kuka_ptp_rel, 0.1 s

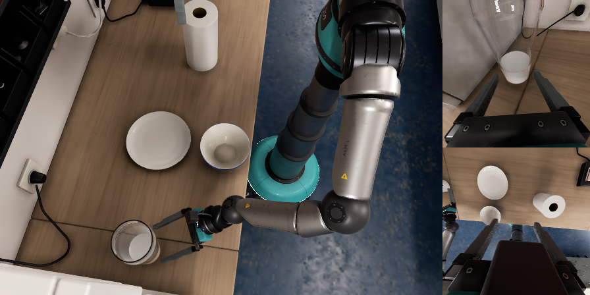R joints 110 8 -84 78 -72 102 -108, 398 46 421, 0 0 -100, 0 -100 0, 80. L joints -11 64 -28 86 -35 -32 -65, 402 516 55, 78 40 -48, 45 -89 -2, 80. Torso joints 499. Camera 242 620 991, 4 -39 -92, -99 -15 1

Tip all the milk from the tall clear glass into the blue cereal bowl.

L: PTP_REL {A1 1.46, A2 -1.01, A3 -0.37, A4 -1.84, A5 -0.23, A6 1.08, A7 -0.51}
